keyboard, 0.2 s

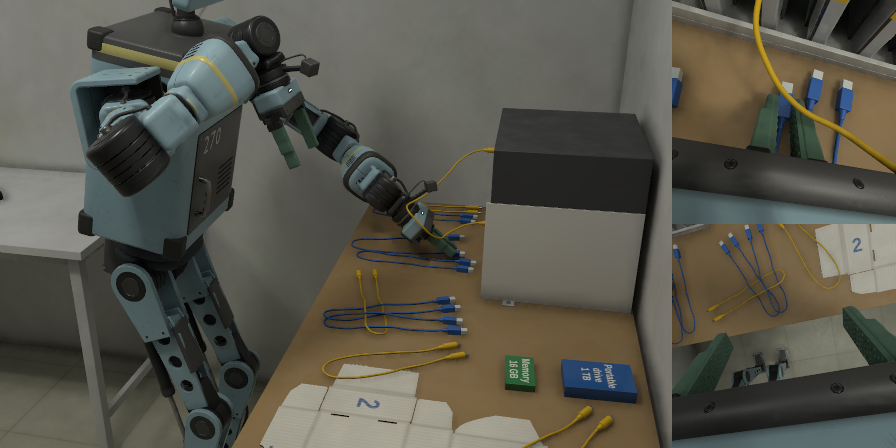R -66 417 1330, 38 92 -9, -24 0 -97, 110. L 253 760 1647, 76 63 -15, -20 0 -98, 13. Base. Camera 1632, -1 39 92, 100 2 0

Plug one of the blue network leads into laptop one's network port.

L> r11 w8 k1 x13
